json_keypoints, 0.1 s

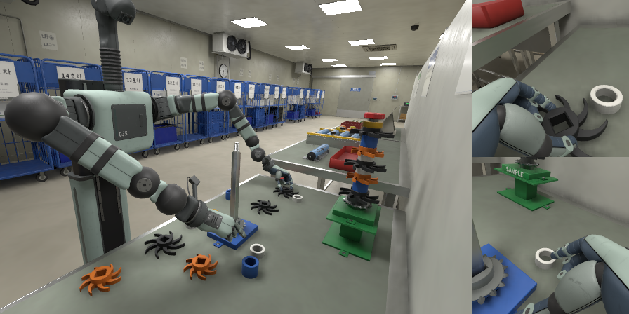R 597 -86 67, -9 62 -78, 99 12 -2, 53, tips 12 -5 104, 13 85 105, 5 36 61, -9 34 54. L 630 399 24, 43 -44 -79, -70 -71 1, 25, tips 13 -13 105, 13 -64 105, 5 -37 60, -9 -34 54. Base. Camera 858 -573 437, -43 86 -27, 89 46 4
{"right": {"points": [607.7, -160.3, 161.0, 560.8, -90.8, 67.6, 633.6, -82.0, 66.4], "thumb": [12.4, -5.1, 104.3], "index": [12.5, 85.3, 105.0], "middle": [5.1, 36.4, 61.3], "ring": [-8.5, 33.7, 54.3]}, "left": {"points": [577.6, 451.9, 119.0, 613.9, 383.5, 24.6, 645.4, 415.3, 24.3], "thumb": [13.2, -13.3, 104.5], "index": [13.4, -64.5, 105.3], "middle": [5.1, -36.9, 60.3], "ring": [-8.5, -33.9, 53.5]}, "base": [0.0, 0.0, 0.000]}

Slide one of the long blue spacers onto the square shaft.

{"right": {"points": [624.1, -181.1, 165.5, 576.1, -110.5, 72.1, 656.0, -103.6, 70.7], "thumb": [13.0, -10.3, 102.8], "index": [13.0, 89.4, 103.7], "middle": [5.2, 36.6, 61.6], "ring": [-8.6, 33.7, 54.7]}, "left": {"points": [577.7, 452.1, 118.9, 619.2, 389.0, 24.5, 640.2, 410.2, 24.2], "thumb": [13.2, -30.2, 101.5], "index": [14.3, -48.6, 102.3], "middle": [5.0, -36.9, 58.7], "ring": [-8.5, -33.8, 51.8]}}
